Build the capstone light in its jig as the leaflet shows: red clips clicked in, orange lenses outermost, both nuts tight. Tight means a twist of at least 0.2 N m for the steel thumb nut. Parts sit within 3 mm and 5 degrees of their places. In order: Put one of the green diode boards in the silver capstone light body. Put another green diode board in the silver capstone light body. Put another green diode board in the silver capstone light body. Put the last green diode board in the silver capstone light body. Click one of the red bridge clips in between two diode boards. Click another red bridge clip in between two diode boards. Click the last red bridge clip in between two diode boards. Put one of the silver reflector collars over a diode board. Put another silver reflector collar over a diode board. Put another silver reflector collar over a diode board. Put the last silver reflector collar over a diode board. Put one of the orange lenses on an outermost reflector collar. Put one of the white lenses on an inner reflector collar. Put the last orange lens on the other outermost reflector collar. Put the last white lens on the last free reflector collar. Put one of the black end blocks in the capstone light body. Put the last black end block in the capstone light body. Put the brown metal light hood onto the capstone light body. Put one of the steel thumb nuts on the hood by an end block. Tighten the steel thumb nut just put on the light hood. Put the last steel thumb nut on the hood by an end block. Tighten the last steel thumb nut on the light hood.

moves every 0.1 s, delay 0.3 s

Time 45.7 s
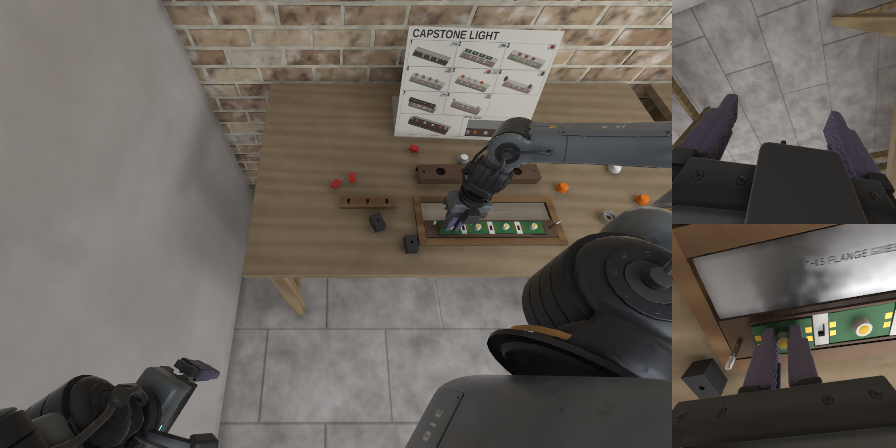C563 R582676334496600494600504500014e637566306 L450624235500600500545500589094e430507178 E448563

R500502501504500497500
R500502500
hold
R500501500
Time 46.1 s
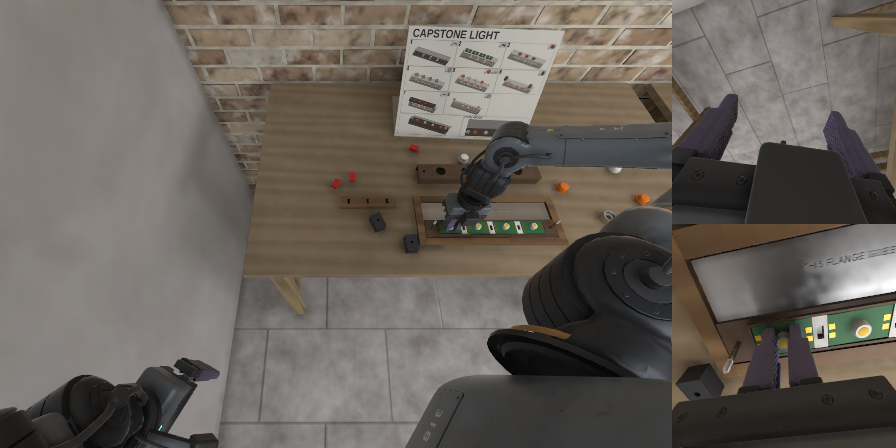C563 R582677335500600499600500501014e636566308 L450624235500600500545500589094e430507178 E448563

hold
hold
R500500500
hold
hold
hold
R500500500500500500510
R500500500500500500509
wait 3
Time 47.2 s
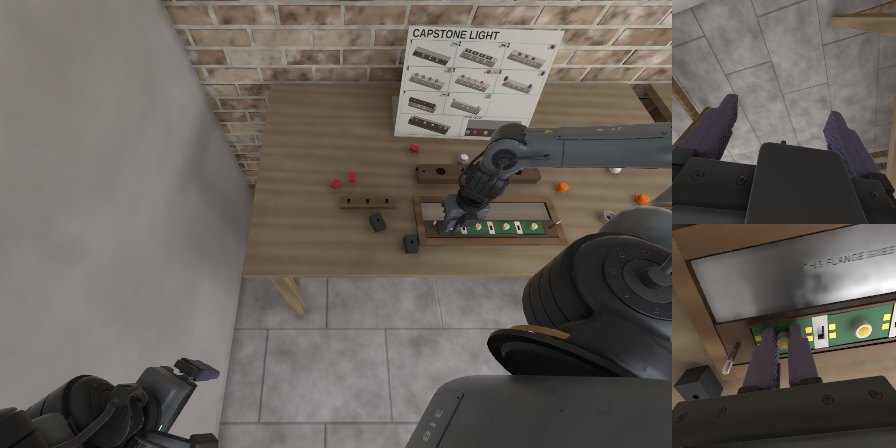C563 R582677334500600500600500501014e636566308 L450624235500600500545500589094e430507178 E448563

hold
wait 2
R500488500
R499477500500502500500
R499472504500511500500
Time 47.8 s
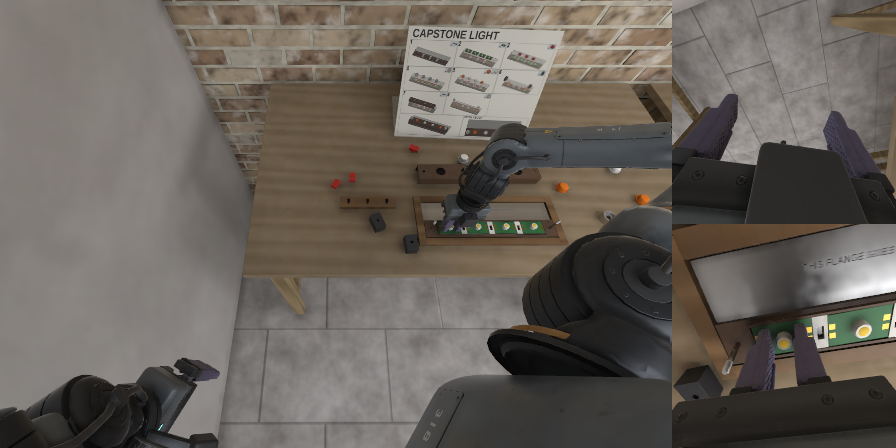C563 R582677334500600500600500501023e636566308 L450624235500600500545500589094e430507178 E448563

R498472510500521500500
R495479518500527500500
R493488527500529500500
R492494535500529500500
